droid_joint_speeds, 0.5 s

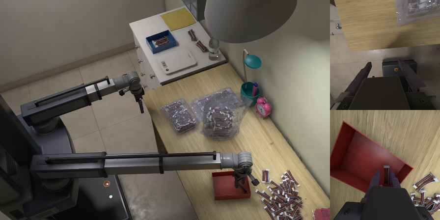R joints 22 230 230 0 -90 -121, 850 -490 778, 0 0 -100, 99 15 0, 27. L joints 0 41 69 0 -90 0, 560 170 779, 0 0 -100, 0 -100 0, 80. Torso joints 528. Camera 376 -1064 2342, 16 58 -80, 93 -36 -8

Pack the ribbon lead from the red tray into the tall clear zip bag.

[0.00, 0.001, 0.001, 0.00, 0.00, -0.01, 0.66, 0.00, 0.000, 0.000, 0.00, 0.00, 0.00, 0.00, 0.000]
